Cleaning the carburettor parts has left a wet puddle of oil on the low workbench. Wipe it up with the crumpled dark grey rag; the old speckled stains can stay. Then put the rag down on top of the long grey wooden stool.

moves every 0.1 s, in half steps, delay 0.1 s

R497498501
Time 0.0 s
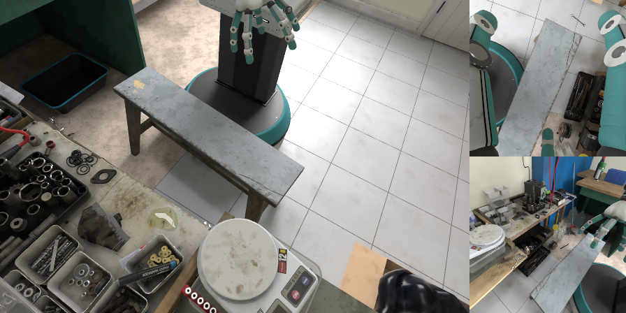C556 R528601411537590478413526458158t500410647i585472647m553573647r447573647l415472647e517487508

R492500493500502500500t500504500i496501500m498497500r502497500l504501500
R483500482500506500500t500507500i493502500m496494500r504494500l507502500
R471500467497510501500t500510500i491503500m494492500r506492500l509503500
R458500455497514501500t500510500i491503500m494492500r506492500l509503500
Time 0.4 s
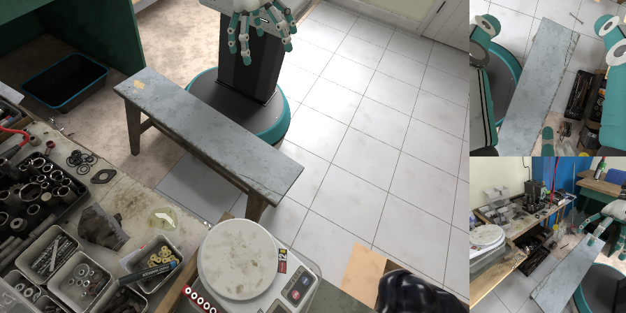C556 R527601409537590477412526459156t500414647i581473647m551570647r449570647l419473647e517487506

R448502441497518501500t500509500i490503500m494492500r506492500l510503500
R439504430497522503500t500506500i490504500m494491500r506491500l510504500
R432504423497524503500t500505500i490504500m494491500r506491500l510504500
R431502421497524503500t500505500i490504500m494491500r506491500l510504500
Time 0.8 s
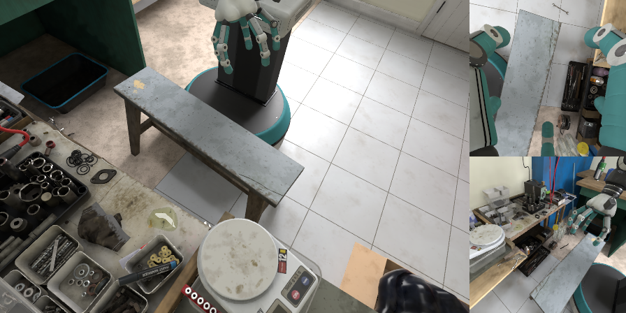C556 R514602394532590471407524473128t500426647i568478647m542558647r458558647l432478647e515486495

R431502421497524503500t500506500i490503500m494491500r507491500l510503500
R433502421497524503500t500507500i489503500m493491500r507491500l511503500
R433502421497524503500t500508500i489503500m493491500r507491500l511503500
R432502423496524505500t500509500i489503500m493491500r507491500l511503500
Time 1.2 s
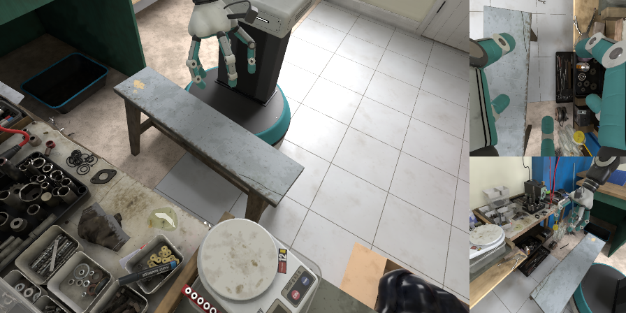C556 R501603379525590465403522487109t500433647i558481647m536549647r465548647l442481647e510487480

R432502423494524504500t500509500i489504500m493491500r507491500l511504500
R433502421495524503500t500509500i489504500m493491500r506491500l511504500
R433502421497524503500t500509500i495502500m497496500r503496500l505502500
R432500423496524505500t500509500i496501500m497496500r503496500l504501500
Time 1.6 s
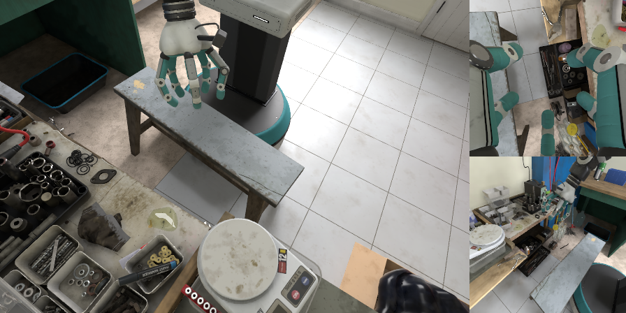C556 R484604359516590459402520507081t500445647i543486647m527537647r473537647l457486647e504491466

R432500423494524504500t500510500
R433500421495524503500t500504499i492502498m495493498r505493498l508502498
R433502421497524503500t500512497i481506494m489485494r511485494l519506494
R435502422496524505500t500503500i501500500m501501500r499501500l499500500
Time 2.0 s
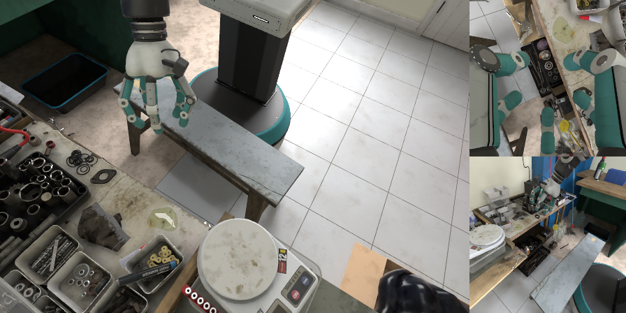C556 R469605341506589455405518524067t500455647i538487646m523532646r477532646l462487646e499497453

R435506422494524504500i506498501l494498501
R435512422495524503500m506508503
R437522423497524503500
R443532424496524505500r499501500
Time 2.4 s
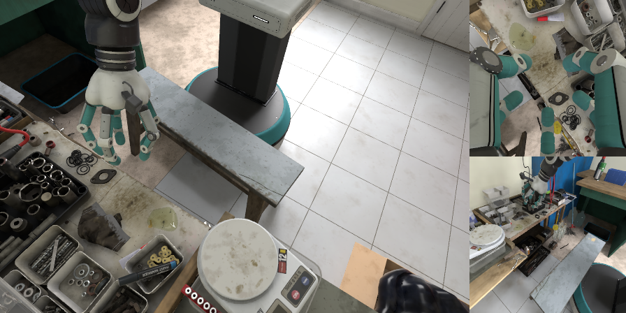C556 R456607326497588454409517538067t500458647i539487646m524533647r476533646l461487646e493508440

R450546429494524504500
R454558435495522503500
R463566446497520503500
R474566458497516503500
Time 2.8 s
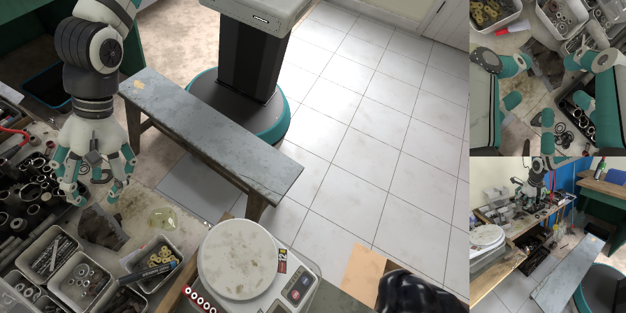C556 R444617310487588453417516553068t500458647i540487646m525534647r475534647l460487646e487524427

R485560468497510503500
R490552478
R494540487
R494530492
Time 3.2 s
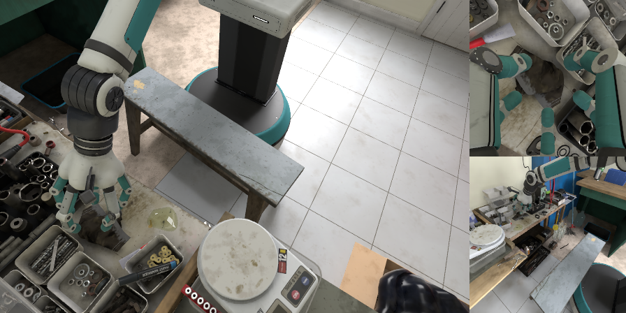C556 R439632301482587454421515559068t500458647i540487646m525534647r475534647l460487646e485538419

R497516495
R500506500
hold
hold
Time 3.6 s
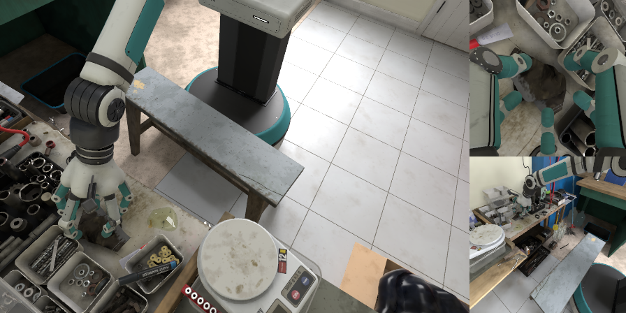C556 R438635300482587454421515559068t500458647i540487646m525534647r475534647l460487646e484542417

hold
hold
hold
R499494504
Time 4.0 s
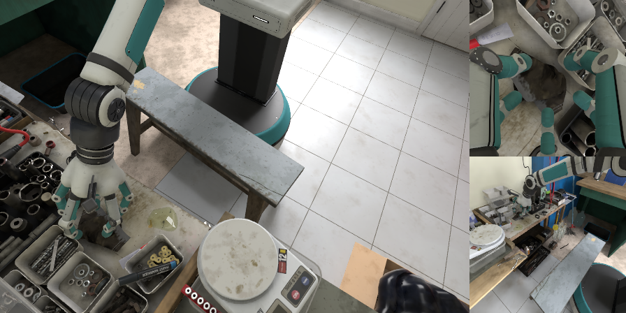C556 R438635300482587454421515559068t500458647i540487646m525534647r475534647l460487646e484542417

hold
hold
hold
R499500502
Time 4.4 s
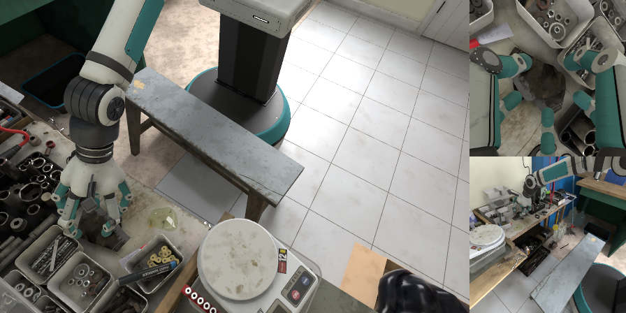C556 R438635300482587454421515559068t500458647i540487646m525534647r475534647l460487646e484541418

R499502504500502500500
R497506503
R497508503
R497510503
